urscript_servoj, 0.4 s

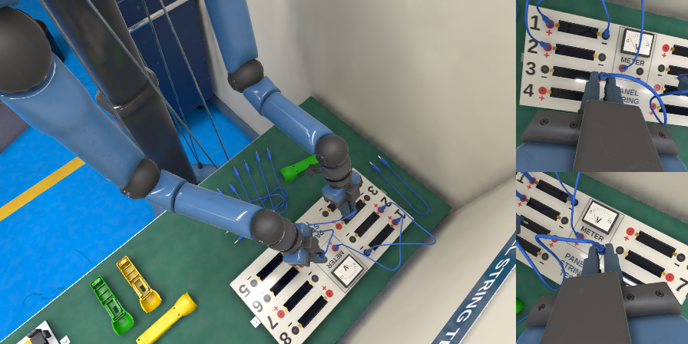R joints -14 6 89 7 -57 -14, 587 -63 152, 56 25 -79, 44 -90 3, 12. L joints -15 10 89 -2 -69 3, 594 89 163, 49 -10 -86, -21 -98 0, 12. Torso joints 831. Base. Camera 561 -290 1011, -26 35 -90, 82 58 -1
servoj([-0.2472, 0.1011, 1.5555, 0.1237, -1.0019, -0.2452]) # right
rq_move(223) # right
servoj([-0.2539, 0.1683, 1.5567, -0.0283, -1.1972, 0.0498]) # left
rq_move(221) # left
set_torso([0.831])
set_base([0.000, 0.000, 0.0000])

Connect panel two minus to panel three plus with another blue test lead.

servoj([-0.2477, 0.1009, 1.5563, 0.1243, -1.0035, -0.2447]) # right
rq_move(254) # right
servoj([-0.2522, 0.3131, 1.1267, -0.0291, -0.9100, 0.0607]) # left
rq_move(254) # left
set_base([0.000, 0.000, -0.0001])
